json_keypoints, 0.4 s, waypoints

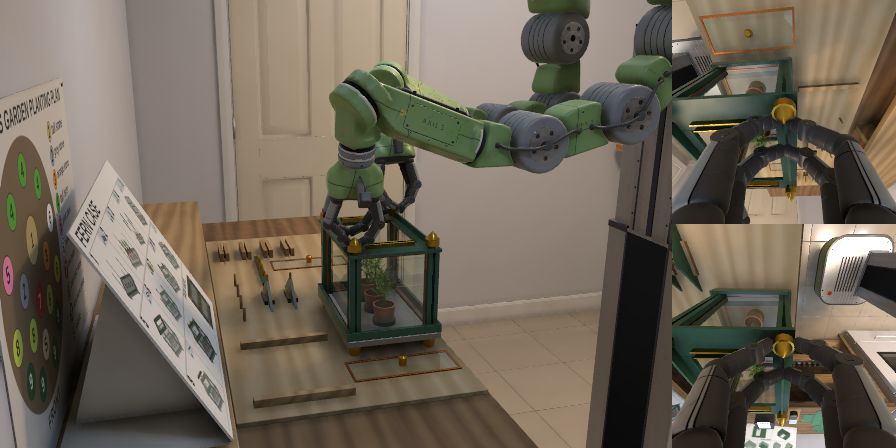R 515 -37 219, 0 30 -95, -100 -3 0, 18, tips 18 -18 147, 18 17 146, -18 6 142, -18 -6 143. L 656 138 217, -3 -30 -95, 99 -10 1, 3, tips 18 8 143, 18 -10 144, -18 -5 141, -18 5 141. Base. Camera 941 1195 550, -23 -93 -27, -97 24 -1
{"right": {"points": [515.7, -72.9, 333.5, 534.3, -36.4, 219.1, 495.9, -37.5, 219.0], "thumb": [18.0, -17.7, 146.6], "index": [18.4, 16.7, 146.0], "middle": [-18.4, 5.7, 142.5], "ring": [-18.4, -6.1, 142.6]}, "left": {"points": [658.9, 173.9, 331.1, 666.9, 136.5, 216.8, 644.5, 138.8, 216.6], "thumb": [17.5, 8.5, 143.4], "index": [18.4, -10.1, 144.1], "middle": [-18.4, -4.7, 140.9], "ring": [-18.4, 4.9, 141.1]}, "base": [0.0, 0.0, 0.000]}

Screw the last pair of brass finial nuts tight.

{"right": {"points": [515.7, -71.8, 334.0, 526.7, -36.2, 219.4, 503.8, -36.8, 219.3], "thumb": [18.6, 3.1, 137.0], "index": [18.4, -10.0, 133.4], "middle": [-18.4, -9.0, 134.8], "ring": [-18.4, 9.9, 133.8]}, "left": {"points": [659.4, 182.9, 333.0, 666.6, 147.2, 218.2, 646.5, 149.2, 218.1], "thumb": [17.5, 6.9, 142.7], "index": [18.4, -6.4, 142.4], "middle": [-18.4, -1.8, 139.6], "ring": [-18.4, 2.1, 139.9]}, "base": [0.0, 0.2, 0.001]}
